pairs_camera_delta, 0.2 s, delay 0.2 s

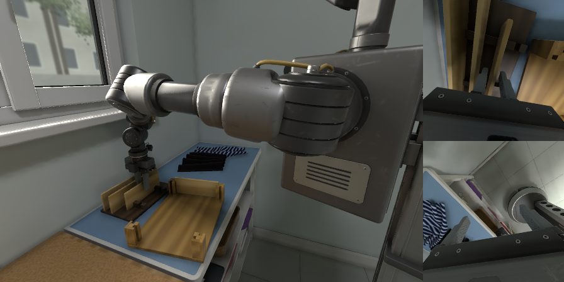R 400 -68 1028, 2 96 29, 70 19 -68, 110. L -274 179 777, 3 96 29, 92 9 -39, 26. Base. Camera 456, -2 -96 -29

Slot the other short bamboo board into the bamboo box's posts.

R: position x=+0 y=+0 z=+0 | L: position x=+1 y=+9 z=+2 rotation rx=+0.1 ry=+0.0 rz=+0.1 grip=-26 | base forward=+0 left=+0 turn_left=+0.0
